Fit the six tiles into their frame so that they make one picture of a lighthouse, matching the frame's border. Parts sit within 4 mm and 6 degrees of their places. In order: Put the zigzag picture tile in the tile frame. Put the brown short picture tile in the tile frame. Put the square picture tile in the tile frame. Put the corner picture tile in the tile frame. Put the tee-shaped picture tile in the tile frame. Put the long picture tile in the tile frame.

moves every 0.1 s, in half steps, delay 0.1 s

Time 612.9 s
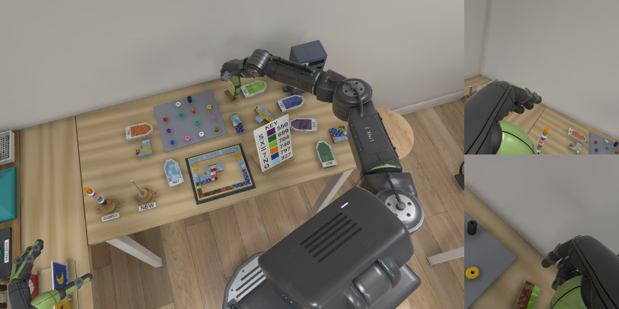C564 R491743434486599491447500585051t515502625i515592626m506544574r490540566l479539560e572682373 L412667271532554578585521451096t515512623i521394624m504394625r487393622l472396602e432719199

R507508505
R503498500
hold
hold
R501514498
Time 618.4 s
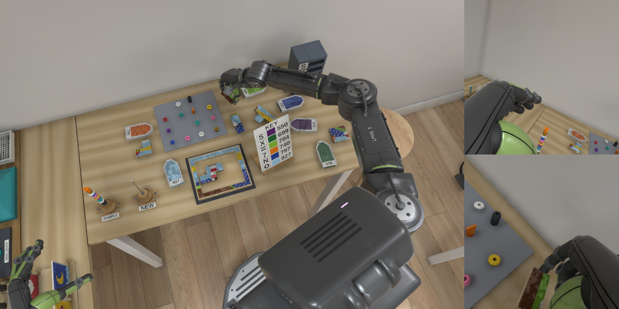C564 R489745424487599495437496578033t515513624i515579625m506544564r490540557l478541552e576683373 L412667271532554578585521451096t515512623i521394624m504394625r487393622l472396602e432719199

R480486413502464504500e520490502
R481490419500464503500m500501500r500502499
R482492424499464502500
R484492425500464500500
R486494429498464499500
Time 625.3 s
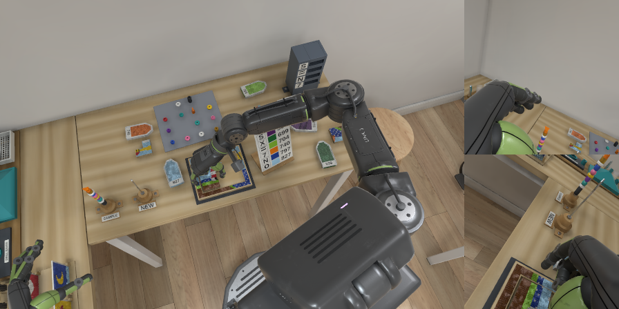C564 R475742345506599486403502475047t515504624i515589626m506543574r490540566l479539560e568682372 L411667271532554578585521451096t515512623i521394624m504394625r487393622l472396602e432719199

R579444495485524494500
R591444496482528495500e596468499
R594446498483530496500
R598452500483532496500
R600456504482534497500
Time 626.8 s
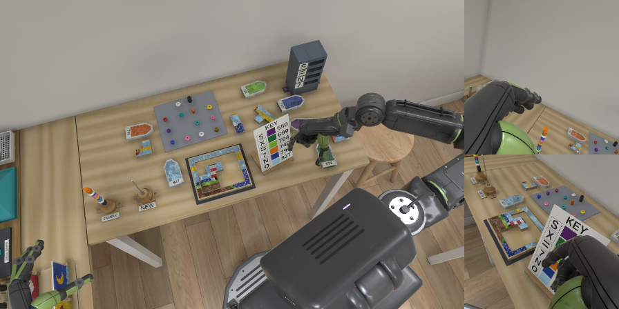C564 R548718354476587457420507559050t515502624i515591626m506543574r490540566l479539560e649674331 L412667271532554578585521451096t515512623i521394624m504394625r487393622l472396602e432719199

R585528557499538502500e530502423
R578532560502536501500e517504441
R573538563502536501500
R568542567503534502500
R564548569504534501500
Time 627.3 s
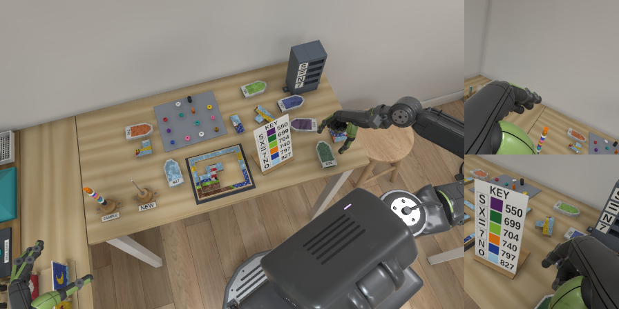C564 R569726369460586468444505583050t515502624i515591626m506543574r490540566l479539560e656675313 L412667270532554578585521451096t515512623i521394624m504394625r487393622l472396602e433718199

R557550569506534499500
R551556567506532499500
R544560563506528499500e494504523
R529552545506520499500e495508518
R516538526503512500500
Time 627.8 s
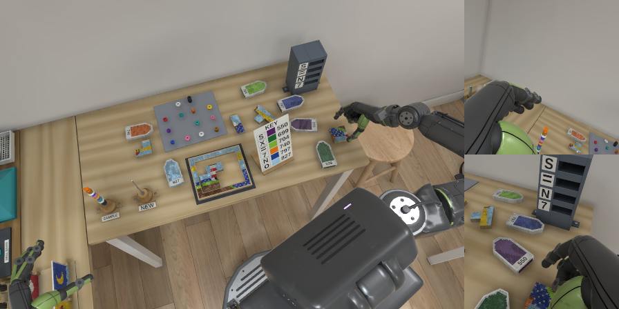C564 R584741388452586484471501596050t515502624i515591626m506543574r490540566l479539560e655675314 L412667271532554578585521451096t515512623i521394624m504394625r487393622l472396602e433719199

R506518512
R500506503
hold
hold
hold
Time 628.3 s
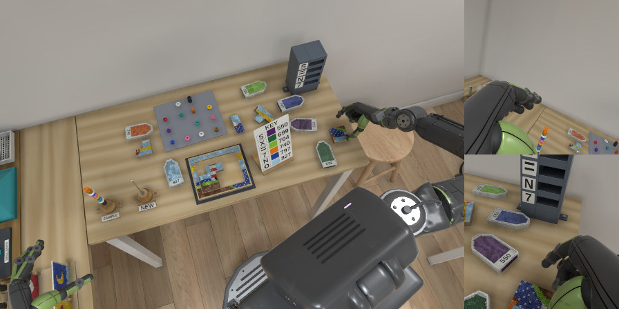C564 R586746392451586488476500597050t515502624i515591626m506543574r490540566l479539560e655676316 L412667271532554578585521451096t515512623i521394624m504394625r487393622l472396602e433719199

hold
R497500500
R496500502
hold
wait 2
R489514495500502500500
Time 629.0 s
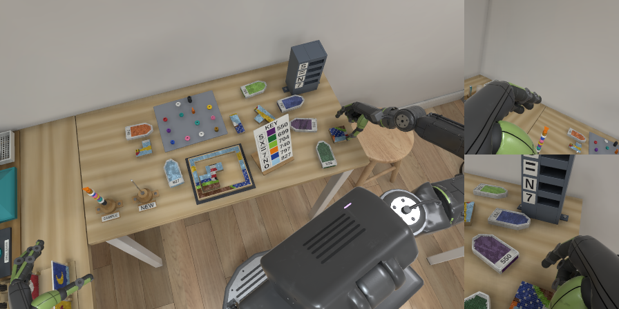C564 R586746392451586488476500597050t515502624i515591626m506543574r490540566l479539560e655676317 L412667271532554578585521451096t515512623i521394624m504394625r487393622l472396602e433719199

R482530490500504500500
R482538490500504500500
R489536492
R493526495
R498512499
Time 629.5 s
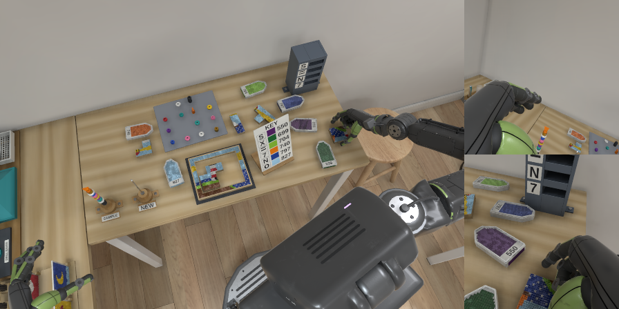C564 R583754390451586489478500598050t515502624i515591626m506543574r490540566l479539560e653674322 L412667271532554578585521451096t515512623i521394624m504394625r487393622l472396602e433719199

R502504501
hold
hold
hold
R497500500
R497504500
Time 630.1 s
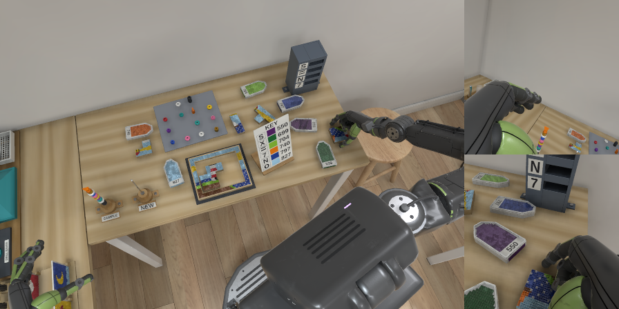C564 R583756390451586489478500598050t515502624i515591626m506543574r490540566l479539560e653674323 L412667271532554578585521451096t515512623i521394624m504394625r487393622l472396602e433719199

R500506500
R500504500
R500504500
R500506500
R498498499
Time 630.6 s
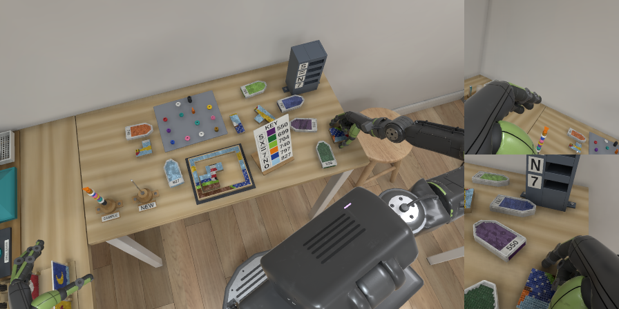C564 R583757390451586489479500598051t515502624i515591626m506543574r490540566l479539560e652674324 L412667271532554578585521451096t515512623i521394624m504394625r487393622l472396602e433719199

R498498499
hold
hold
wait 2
R500496500
R500494500
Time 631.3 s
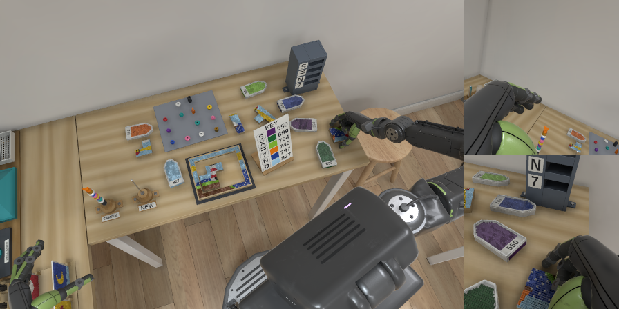C564 R583757390451586489478500598051t515502624i515592626m506543574r490540566l479539560e652674324 L412667271532554578585521451096t515512623i521394624m504394625r487393622l472396602e433719199

R499494502
hold
hold
hold
Rt500512500i500489500
hold
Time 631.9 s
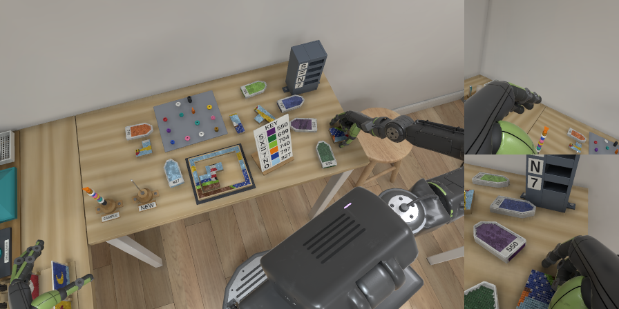C564 R583756390451586489478500598051t515502624i515592626m506543574r490540566l479539560e652674323 L412667271532554578585521451096t515512623i521394624m504394625r487393622l472396602e433719199

Rt500511500i500490500
Rt500499500i500499500
Rt500503500i500496500m500500499l500501499
Rt501508499i501491499m500500497r500500497l501500497
Rt501511499i501490499
Rt501511499i501489499m500500497r500500497l501500497
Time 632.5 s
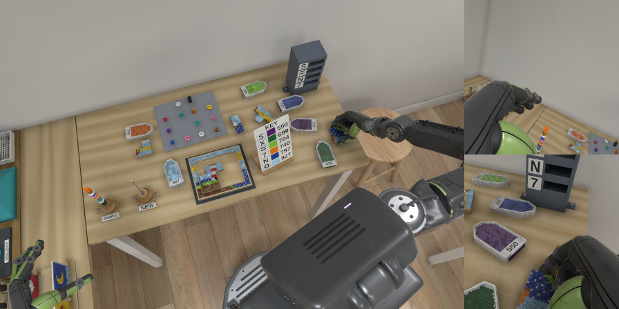C564 R583756390451586489478500598033t515513624i515579626m506543572r490540564l479539558e652674323 L412667271532554578585521451096t515512623i521394624m504394625r487393622l472396602e433719199

Rt500511499m500500497r500500497l501500497
Rm500500497
Rm500500497r500500497l500500498
R494488501500498500500m500500497r499500497l500500498
R488470504500494500500
R474458509500484500500t501511499m500500497r500501498l500501498
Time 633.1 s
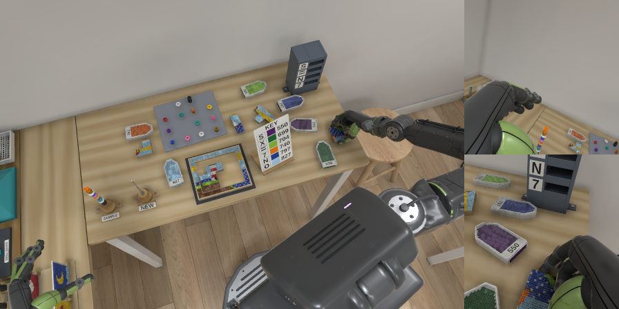C564 R582754390451586489477500597033t515514624i515579626m506543567r490540559l479539554e653674323 L412667271532554578585521451096t515512623i521394624m504394625r487393622l472396602e433719199

R458460512500472500500
R445466515500464500500
R442474516500462500500m500501498r499501499l500501499
R444482514500462500500
R443486511500462500500
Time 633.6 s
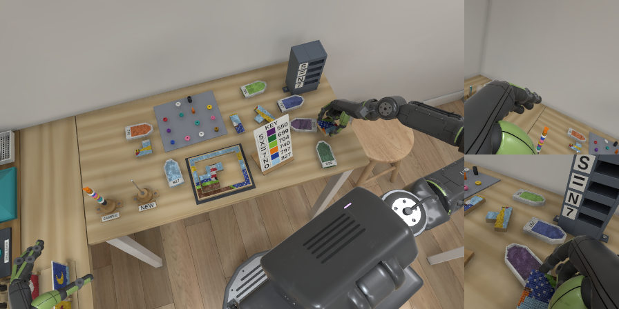C564 R570745393456586475451500587033t515514624i515579626m506544563r490541557l479541552e649676330 L412667271532554578585521451096t515512623i521394624m504394625r487393622l472396602e433719199

R444488510500464500500m500501500r500501499l500501499
R445490508500464500500
R445492508501462498500
R445494505501462498500
R446494504498464499500
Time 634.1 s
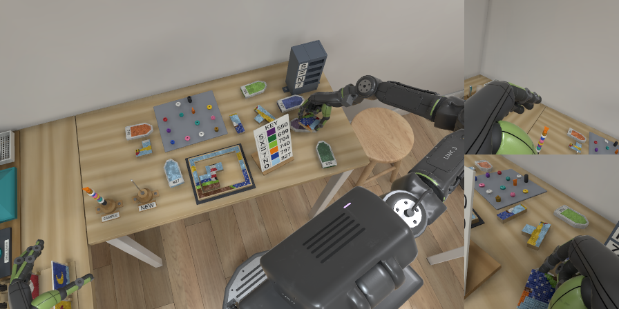C564 R555743395468587462423500564033t515514624i515579626m506545563r490542556l478542551e638674347 L412667271532554578585521451096t515512623i521394624m504394625r487393622l472396602e433719199

R447494502498464499500
R447494499500462500500
R448496498500462500500
R447496495500464500500e438512540 Le500500500
R449498493500464500500
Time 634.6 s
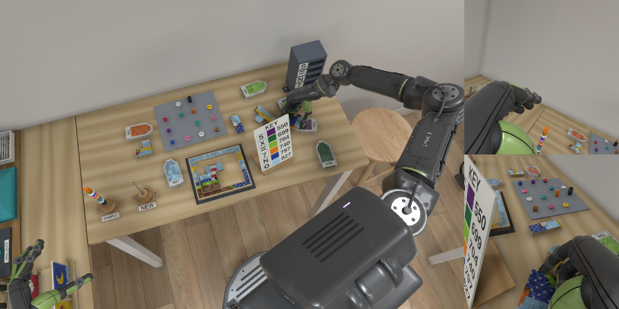C564 R543742395482586453407501537033t515514624i515579626m506545563r490542556l478542551e622673361 L412667271532554578585521451096t515512623i521394624m504394625r487393622l472396602e433719199

R451498493500464500500
R452496491500462500500
R452496488500462500500e431520525
R452498486500464500500
R455498483501464498500
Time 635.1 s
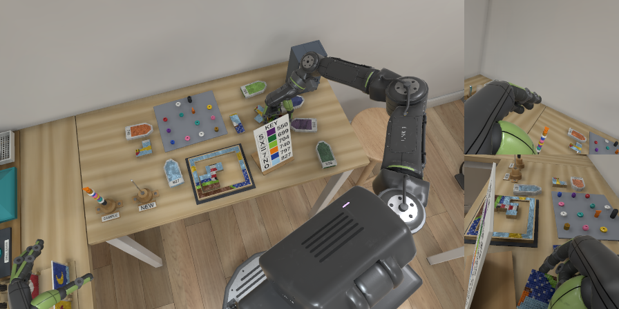C564 R528742393501586450400501499033t515514624i515579626m506545563r490542556l478542551e603677369 L412667271532554578585521451096t515512623i521394624m504394625r487393622l472396602e433719199

R457496482501462498500
R457498482500462500500
R458500480500462500500
R462500478500464500500
R463498476500464500500
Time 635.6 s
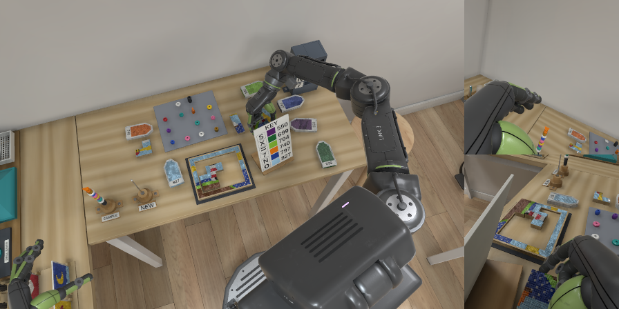C564 R517742388519586454407502464033t515514624i515579626m506545563r490542556l478542551e583680373 L412667271532554578585521451096t515512623i521394624m504394625r487393622l472396602e433719199

R463498476500462500500e419500494
R464498475500462500500
R465498473500464500500
R467500470500464500500
R470498469500462500500
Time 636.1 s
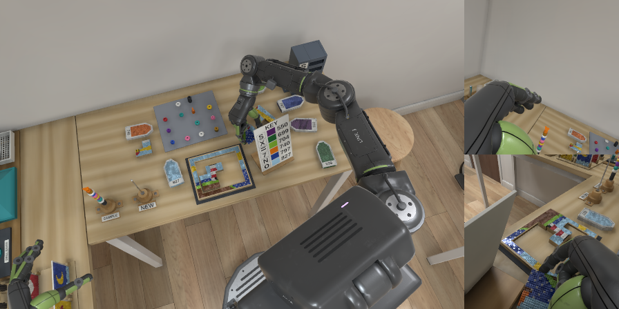C564 R508742382534586463424502435033t515514624i515579626m506545563r490542556l478542551e563682371 L412667271532554578585521451096t515512623i521394624m504394625r487393622l472396602e433719199

R471498468500462500500t502511499r500501500
R474500467500462500500
R475500466500462500500
R478500465500464500500
R479500463500464500500
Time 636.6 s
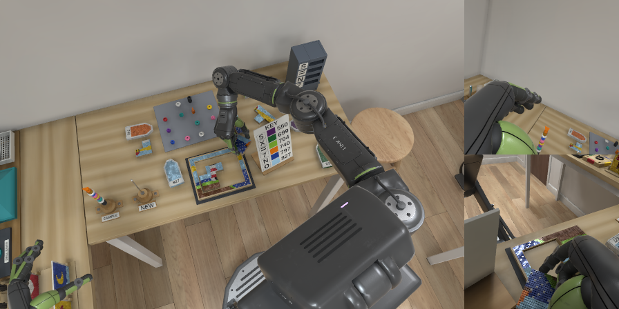C564 R500742374545586477452502412033t516514624i515579626m506545563r490543556l478542551e545684365 L412667271532554578585521451096t515512623i521394624m504394625r487393622l472396602e433719199

R480500462500462500500
R483500461499462502500
R483500461499462502500e460496474
R483500461500462500500e462494471
R484500460500464500500e462494474
